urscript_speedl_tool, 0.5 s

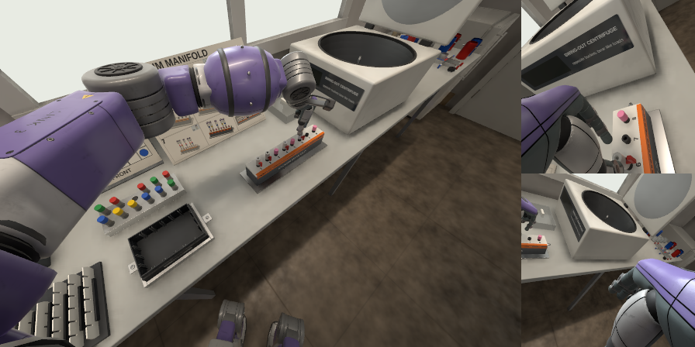R 397 130 104, 0 100 0, 21 0 98, 96, tips 15 -12 123, 21 106 124, 4 106 125, -13 107 122. L 136 369 447, 0 100 0, -49 0 -87, 13, tips 15 -27 125, 15 -67 125, 6 -44 74, -10 -40 66. Base. Head 12 54. Camera 1244, 0 81 58, 100 0 0

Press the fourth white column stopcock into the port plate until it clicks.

speedl(in_tool([0.000, 0.000, 0.000, 0.00, 0.00, 0.00]), a=5) # right
rq_move(0) # right
set_thumb([0.000, 0.000, 0.000]) # right
set_index([0.000, 0.000, 0.000]) # right
set_middle([0.000, 0.000, 0.000]) # right
set_ring([0.000, 0.000, 0.000]) # right
speedl(in_tool([0.001, -0.024, -0.002, 0.00, 0.00, 0.00]), a=5) # left
rq_move(219) # left
set_thumb([0.000, 0.000, 0.000]) # left
set_index([0.000, 0.000, 0.000]) # left
set_middle([0.000, 0.000, 0.000]) # left
set_ring([0.000, 0.000, 0.000]) # left
set_base([0.000, 0.000, 0.000])
set_head([0.00, 0.00])
